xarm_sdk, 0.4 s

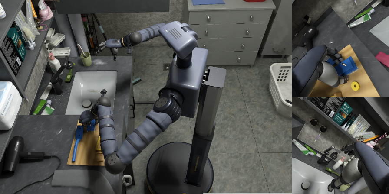R 549 -150 1204, 48 13 -87, 84 22 50, 96, tips 15 -12 123, 21 106 124, 4 106 125, -13 107 122, -28 104 102. L 490 254 1068, 0 0 -100, -97 -26 0, 38, tips 15 -18 125, 24 -71 126, 6 -71 125, -10 -43 56, -22 -41 51. Base. Camera -105 980 2323, 22 -60 -77, -95 -30 -3
right.set_servo_cartesian([549.1, -150.3, 1204.2, 150.1, -0.2, 105.0])
right.set_gripper_position(850)
right.move_thumb(15.0, -12.1, 123.1)
right.move_index(21.1, 105.7, 124.2)
right.move_middle(3.9, 106.4, 125.3)
right.move_ring(-12.6, 106.8, 121.6)
right.move_little(-28.2, 104.4, 102.2)
left.set_servo_cartesian([489.9, 254.3, 1068.0, 179.8, -0.1, -75.2])
left.set_gripper_position(337)
left.move_thumb(15.2, -17.9, 124.7)
left.move_index(23.7, -70.8, 125.7)
left.move_middle(6.2, -71.1, 125.4)
left.move_ring(-10.0, -42.8, 56.4)
left.move_little(-21.7, -41.4, 51.2)
base.move(0.0, 0.0, 0.0)

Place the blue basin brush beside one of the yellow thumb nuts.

right.set_servo_cartesian([549.1, -150.0, 1204.3, 150.1, -0.1, 105.0])
right.move_thumb(14.9, -12.0, 123.1)
right.move_index(21.1, 105.6, 124.3)
right.move_middle(3.9, 106.3, 125.3)
right.move_ring(-12.6, 106.7, 121.6)
right.move_little(-28.2, 104.3, 102.2)
left.set_servo_cartesian([490.3, 254.9, 1059.4, 180.1, 0.6, -75.2])
left.set_gripper_position(200)
left.move_thumb(16.1, -26.9, 123.6)
left.move_index(23.7, -66.7, 124.9)
left.move_middle(6.0, -67.9, 124.4)
left.move_ring(-10.0, -43.4, 55.9)
left.move_little(-21.2, -41.2, 51.6)
